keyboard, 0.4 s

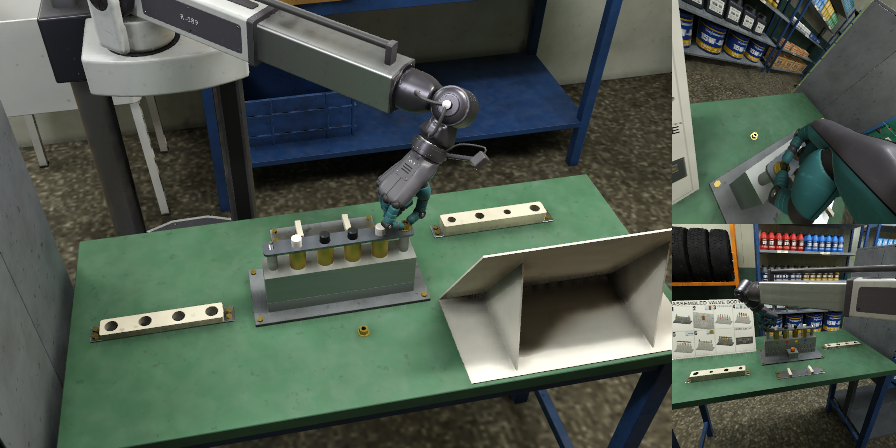R 111 864 934, 1 100 -1, -82 0 -57, 0, tips 18 35 104, 21 60 104, 7 32 72, -8 28 65, -17 31 57. Base. Camera 1014, -1 68 74, 100 1 0

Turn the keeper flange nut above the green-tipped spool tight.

> r1 q14 thumb -1 -10 5 index -1 11 6 middle 0 0 1 ring 0 0 2
